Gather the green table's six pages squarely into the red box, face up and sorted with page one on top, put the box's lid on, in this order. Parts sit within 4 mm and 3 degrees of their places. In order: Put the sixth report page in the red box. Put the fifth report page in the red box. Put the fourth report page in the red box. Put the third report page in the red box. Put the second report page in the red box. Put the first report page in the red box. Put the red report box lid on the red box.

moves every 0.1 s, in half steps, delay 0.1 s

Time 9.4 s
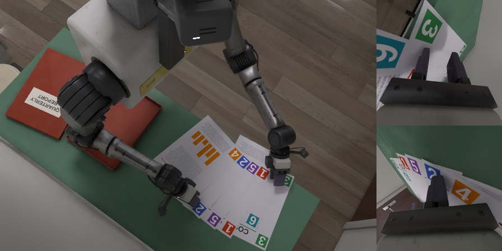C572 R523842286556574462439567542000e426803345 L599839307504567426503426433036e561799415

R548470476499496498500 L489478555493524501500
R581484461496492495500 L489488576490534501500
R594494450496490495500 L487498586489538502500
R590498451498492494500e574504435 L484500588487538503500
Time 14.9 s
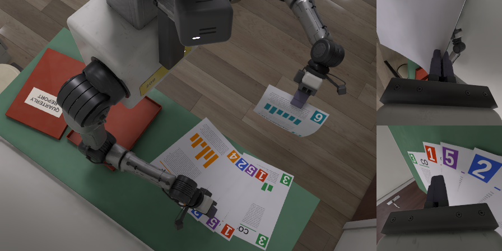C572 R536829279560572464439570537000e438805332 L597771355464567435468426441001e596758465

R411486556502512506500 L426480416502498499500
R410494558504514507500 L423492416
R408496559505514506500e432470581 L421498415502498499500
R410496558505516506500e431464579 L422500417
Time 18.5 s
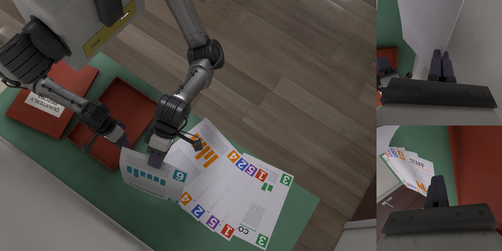C572 R457825337547579461439561550000e367790394 L485767309474570434474429435001e528777401

B426495512
B427495512
B430496511
B434497511
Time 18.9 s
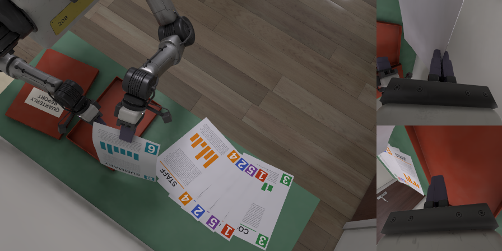C572 R435825356549579462437561548000e343789409 L464767329476570433477429434001e504777422

B438498510
B444498509
B450499508
B458499507
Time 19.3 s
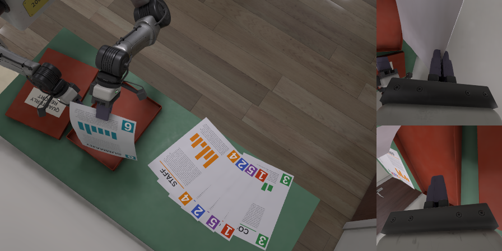C572 R417825371550579464436561546000e322789422 L446767345478570432478429433001e483777440

B466499506
B474500504
B483500503
B492500501
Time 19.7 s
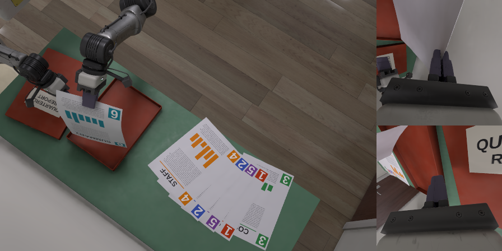C572 R407825379550579464435561545000e310789429 L437767353479570432479429433001e471777450

hold
hold
hold
hold
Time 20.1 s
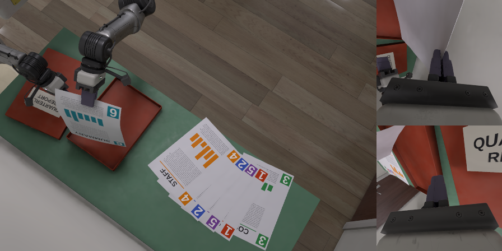C572 R407825379550579464435562545000e309789430 L437767353480570432479429433001e469777451

hold
hold
hold
L493522501
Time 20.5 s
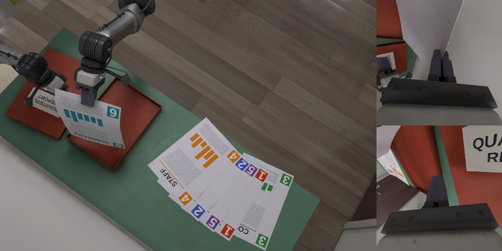C572 R406825379550579464435562545000e309789430 L436767354479570432479429433001e469777451

L489544502500502500500
L494556508500506500500
L508552515501510502500
L526540530501522502500
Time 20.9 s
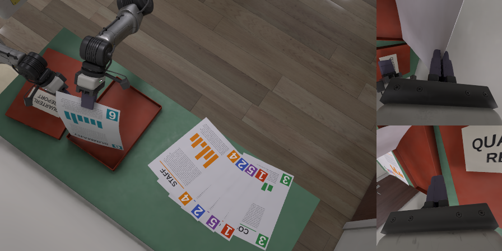C572 R406825379550579465435561545000e309789430 L435775355478570432478429433001e467780454

L542534545500534500500
L557538559500536500500
L564548564500532500500
L562560568500522500500
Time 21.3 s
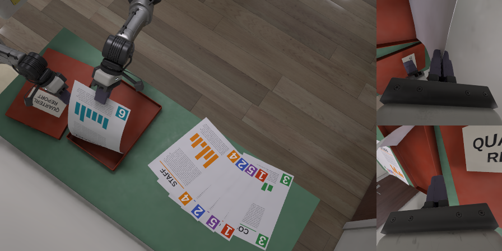C572 R406825379550579465435562545000e309789430 L444784364463570439464429440001e475781465

L556570570
L548580567
L541590562500500500500
L535598552498500501500e492516570
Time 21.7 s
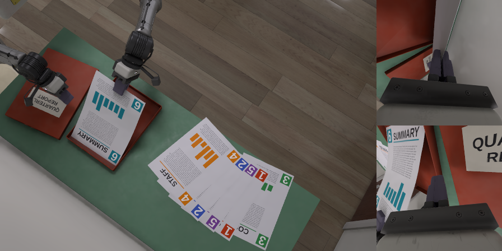C572 R406825379550579465435562545000e309789430 L456798378459570441460429443001e479783483

L530600543497500503500
L523596533494500502500
L517586525494500502500
L512576516496500501500
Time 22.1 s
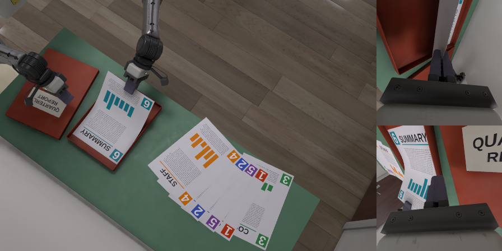C572 R406825379550579465435562545000e309789430 L461818386458567439461426445001e476787495

L511570512497500503500
L508566509497500503500
L504556507497500503512
L501534504
